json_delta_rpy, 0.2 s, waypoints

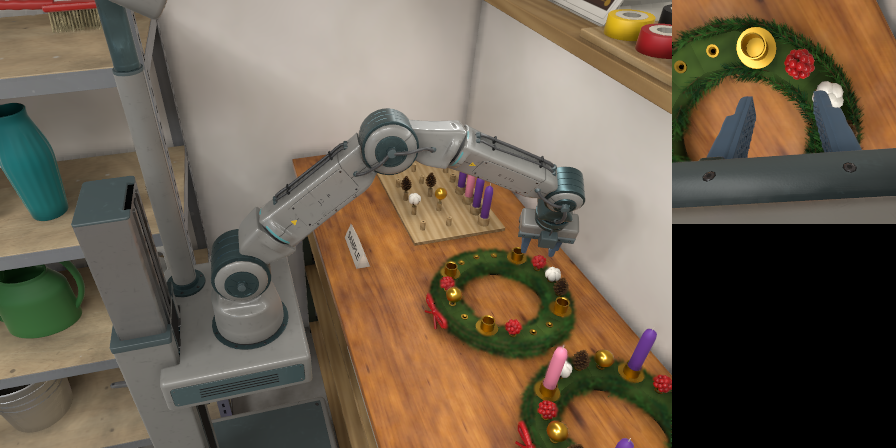R 711 -30 131, 15 31 -94, 89 -45 0, 48. Base. Camera 85 -814 909, 16 78 -61, 97 -22 -2

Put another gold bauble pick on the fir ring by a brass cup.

{"arm": {"position": {"x": -15.9, "y": 52.7, "z": 1.9}, "rotation": {"roll": 0.0, "pitch": 0.0, "yaw": -5.5}}}
